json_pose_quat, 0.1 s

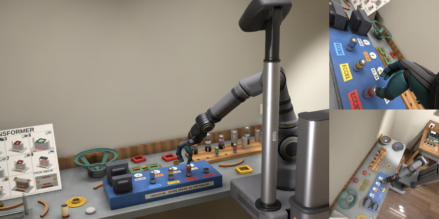R 318 321 119, -2 2 -100, 91 42 -1, 28, tips 11 20 102, 17 61 105, 3 61 105. Base. Camera -1118 843 793, 92 -29 -28, -31 -95 -5
{"arm": {"position": [0.318, 0.321, 0.119], "rotation": [0.014, -0.538, -0.843, -0.004], "gripper": 0.028, "thumb": [0.011, 0.020, 0.102], "index": [0.017, 0.061, 0.105], "middle": [0.003, 0.061, 0.105]}, "base": [0.000, 0.000, 0.000]}

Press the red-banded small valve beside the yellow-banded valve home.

{"arm": {"position": [0.321, 0.319, 0.117], "rotation": [0.000, -0.535, -0.845, -0.003], "gripper": 0.048, "thumb": [0.016, 0.006, 0.105], "index": [0.017, 0.067, 0.105], "middle": [0.003, 0.068, 0.105]}}
